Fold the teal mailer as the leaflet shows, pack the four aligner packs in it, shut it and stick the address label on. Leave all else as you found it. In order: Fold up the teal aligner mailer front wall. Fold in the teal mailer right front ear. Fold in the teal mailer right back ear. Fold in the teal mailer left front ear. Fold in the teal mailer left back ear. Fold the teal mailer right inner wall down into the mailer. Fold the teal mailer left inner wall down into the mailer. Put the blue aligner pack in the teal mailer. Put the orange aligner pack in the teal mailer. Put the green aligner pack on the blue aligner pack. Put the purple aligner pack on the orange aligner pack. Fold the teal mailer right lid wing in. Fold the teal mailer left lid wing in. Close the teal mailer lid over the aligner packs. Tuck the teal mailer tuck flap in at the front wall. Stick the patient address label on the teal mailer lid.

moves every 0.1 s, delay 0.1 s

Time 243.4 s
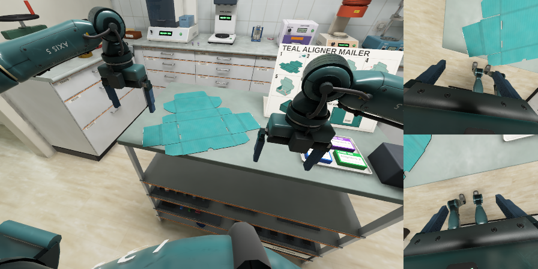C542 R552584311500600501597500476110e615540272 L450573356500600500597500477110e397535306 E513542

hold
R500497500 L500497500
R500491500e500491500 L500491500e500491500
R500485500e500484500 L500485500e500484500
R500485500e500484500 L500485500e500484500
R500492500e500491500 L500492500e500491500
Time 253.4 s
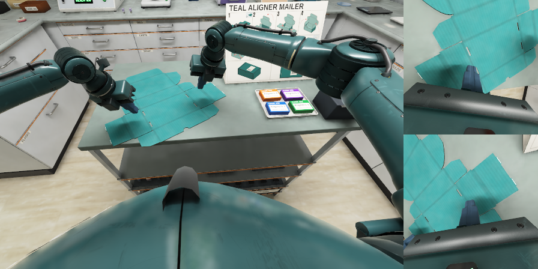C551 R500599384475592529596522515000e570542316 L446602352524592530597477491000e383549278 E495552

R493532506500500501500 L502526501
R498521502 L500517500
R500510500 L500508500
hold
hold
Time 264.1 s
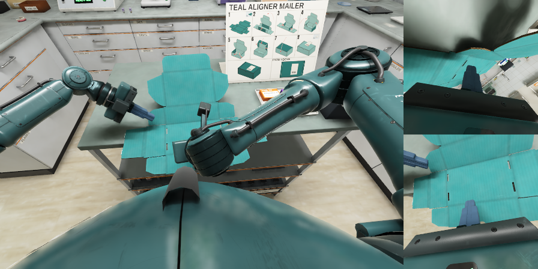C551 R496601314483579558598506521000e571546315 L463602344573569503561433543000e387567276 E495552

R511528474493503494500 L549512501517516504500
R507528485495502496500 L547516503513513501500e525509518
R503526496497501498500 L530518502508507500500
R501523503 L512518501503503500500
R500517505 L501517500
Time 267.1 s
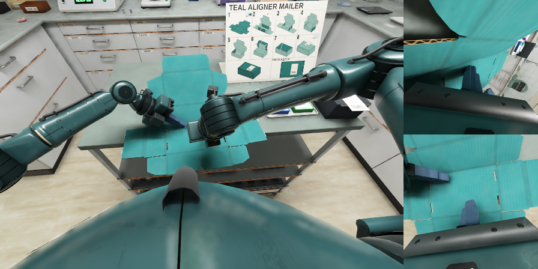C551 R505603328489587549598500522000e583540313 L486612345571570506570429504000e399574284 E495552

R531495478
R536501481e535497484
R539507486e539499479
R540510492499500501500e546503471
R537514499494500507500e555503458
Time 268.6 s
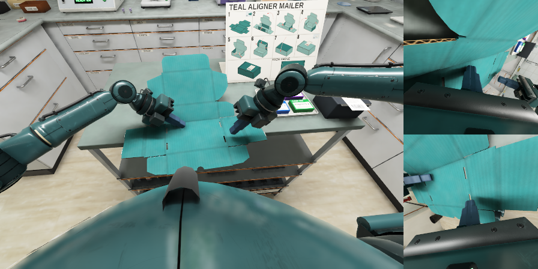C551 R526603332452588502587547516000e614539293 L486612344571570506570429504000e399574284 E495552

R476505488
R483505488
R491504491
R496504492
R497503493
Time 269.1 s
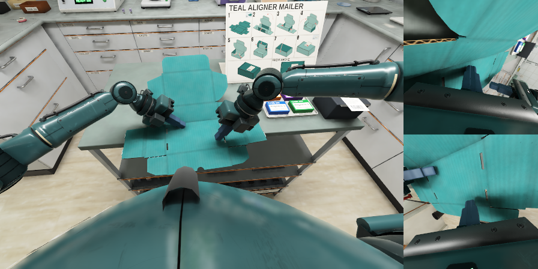C551 R515606327453588497587547513000e607539300 L486612345571570506570429504000e399574284 E495552

R498502496
R499502500
hold
hold
hold
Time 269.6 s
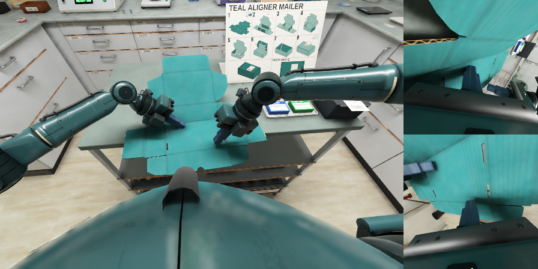C551 R514606324453588497587547513000e607539300 L486612345571570506570429503000e399574284 E495552

hold
R500501502
R500502503
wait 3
R507500513504501496500 L492505491499499506500
R514499525509503493500 L485495484501498511500
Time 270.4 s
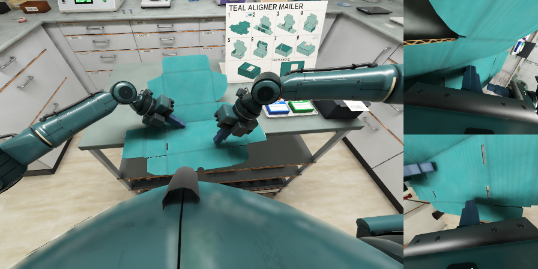C551 R514607325453588497587547513000e607540300 L486612345571570506570429503000e399574284 E495552

R517498529511504492500 L476492483505497517500
R518498528511503491500e500490500 L471490488509496522500
R518498528511503491500e498489501 L470492490509496524500
R517500527510504492500e498490501 L470494491509496524500
R513506520508503494500e499498501 L473500492508497521500
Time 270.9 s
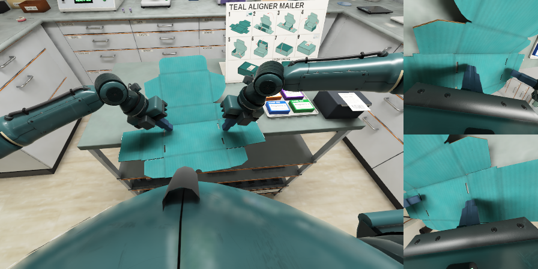C551 R523605339467593516594531515000e606534299 L474607337545587518589454501000e390564281 E495552

R507513512505501496500e497504503 L479507494506498516500
R503516506e497506503 L488513497503499509500
R501513502501501500500e499505501 L496514499
L500510500500500500500
R500503499500500500500
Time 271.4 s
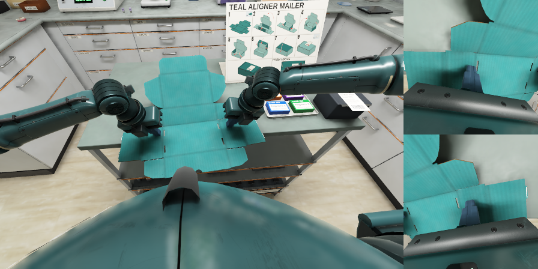C551 R527610345474593525596523514000e605535300 L465611335522593528597477501000e389561280 E495552

hold
hold
R501505499 L500504499
R501506500 L499506500
R500506502 L498506505
R499506506 L497506512
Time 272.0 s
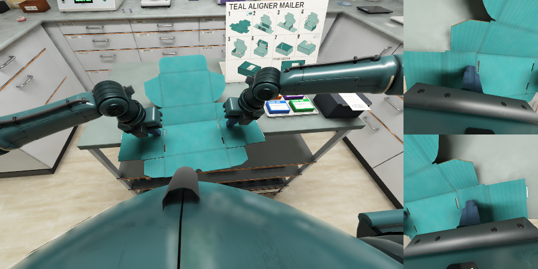C551 R527610346473593525596524514000e605535301 L465611335522593529597476501000e388561281 E495552

R497506510 L495506519
R496506512 L494506522
R497506511 L494506521
R498506508 L496506516
R499506505 L498506510
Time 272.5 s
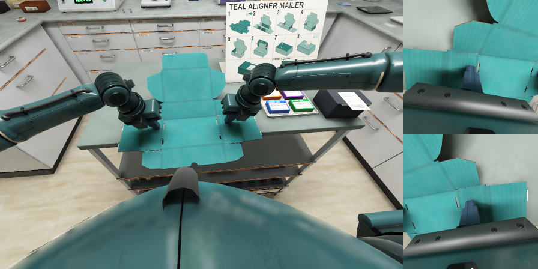C551 R526610350473593525596524514000e603536303 L463611343522593528597476501000e390561283 E495552

R499506503
hold
L499505503
R500504502 L499504502
R500497501 L499497501
R498489499 L498489501499498499500
R483485496504500500500 L492486501494492492500
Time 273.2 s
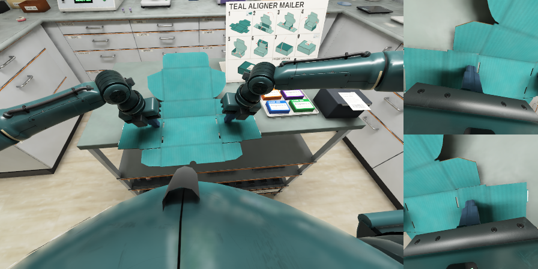C551 R526609350474593525596523514000e603535303 L462611344522593528597477501000e391561283 E495552

R467487492508500500500e482490511 L485489501489485485500
R459491490510500500500 L481492503487482482500
R459493491511500500500 L480493504487481481500
R459496492513499500500 L481492504487481482500
R458498492515498501500 L481492504486482482500
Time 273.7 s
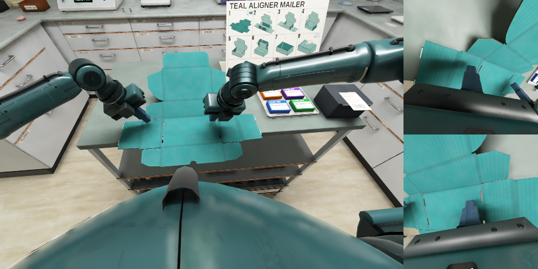C551 R509603346474589537596521517000e593532308 L455605345539590519584456531000e386560277 E495552

R457499492516498501500e462507514 L481492504486482481500e491499487
R457498493516498501500e459508512 L481492505486481481500
R457498493516498501500e457511510 L484493507486482482500e496503492
R459499493516498501500e457513508 L488496509485482483500
R465502494514499502500e461512504 L494499513483483484500e502499499
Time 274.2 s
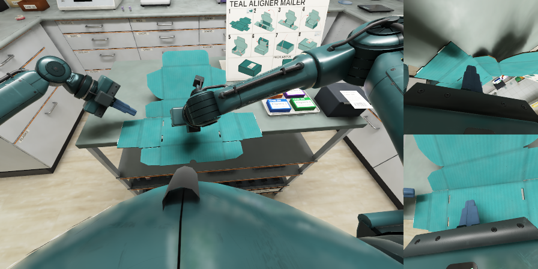C551 R486601342472575561596515526000e572536315 L445599348563576514549447569000e381561271 E495552

R473510495511499501500 L498505516481484484500e510510510
R485513498506499500500 L500505520481484485500
R495516499 L501506520481484485500
R501514500 L501505519481483485500
R501512499 L501505519481483485500
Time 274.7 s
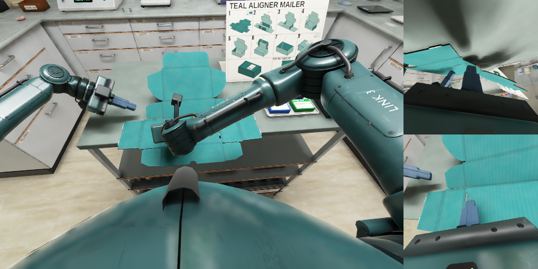C551 R474607341471563571595511529000e557543317 L443602357579560513509467594000e387566276 E495552

R500510499 L500505520481484485500
R501513498 L502506520483485486500
L514510516489491491500
L526512511
R503514499 L533510509500499500500
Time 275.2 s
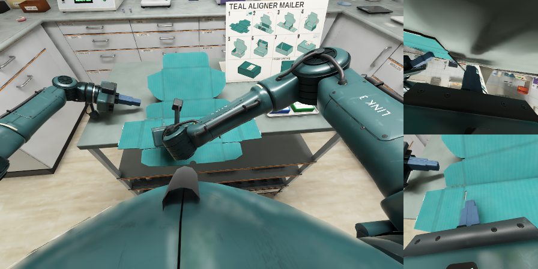C551 R473609341470561573595512530000e557546317 L447606368588544519479501598000e397572284 E495552

L534506509
L530503508
L524502507e509499508
L521502506
L519499505500500499500
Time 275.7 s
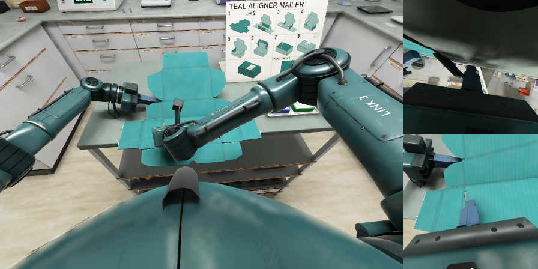C551 R474609341469561573595512530000e557546317 L462608371588544520478500598000e402573287 E495552

L513490500501503491500
L506481495503506484500
L502478490504507480500
L501478488504506480500
L500488491502504487500
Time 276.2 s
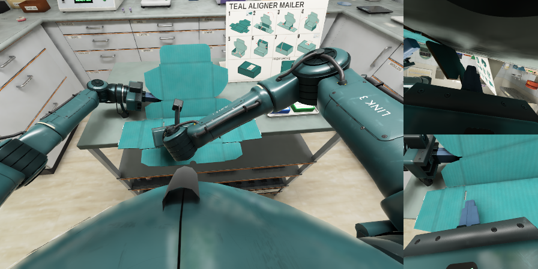C551 R474609341469561573595512530000e557546317 L468601369596525515485500599000e407576288 E495552

hold
hold
hold
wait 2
L501502502
hold
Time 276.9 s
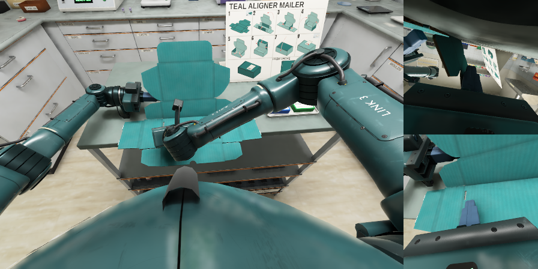C551 R474609341469561573595512530000e557546317 L468598367598514512488500599000e407578287 E495552

hold
hold
L501495490
L502489479
L502489472
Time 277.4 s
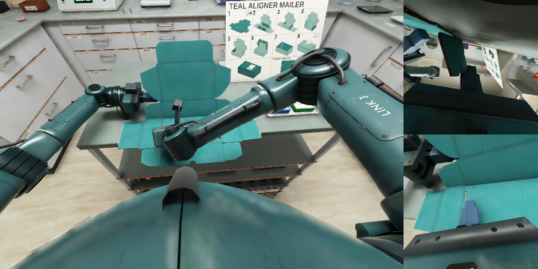C551 R473609341469561573595512530000e557546317 L469596364598514512488500599000e406579285 E495552

L502493471e475501476
L502499471
L502503472
L502504479
L502503488
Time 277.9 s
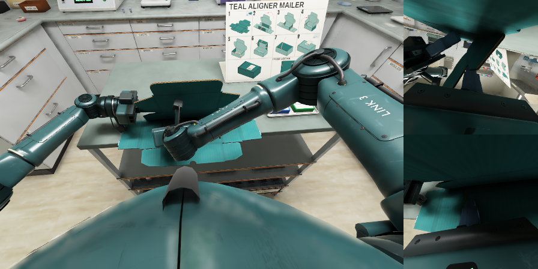C551 R474609341469561573595512530000e557546317 L470595348598514512488499599000e393581272 E495552

L501503492
L501504493
hold
hold
hold
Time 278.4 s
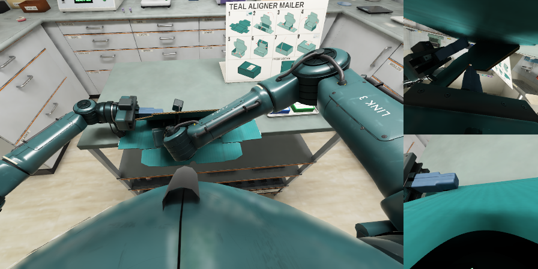C551 R474609341469561573595512530000e557546317 L470596345598514512488499599000e391582268 E495552

L499497519
L497494537
L496500545
L493509544499500502500
L485518538499498507500
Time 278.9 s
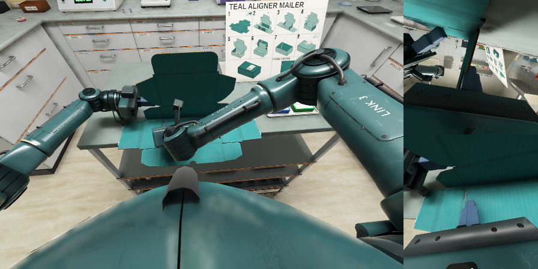C551 R474609341469561573595512530000e557546317 L469595359598514511489500599000e398581278 E495552

L474522530498495512500
L460515514498494512500
L452504499499496510500e476486490
L455499487505501510500e471487484
L465497481511506511500
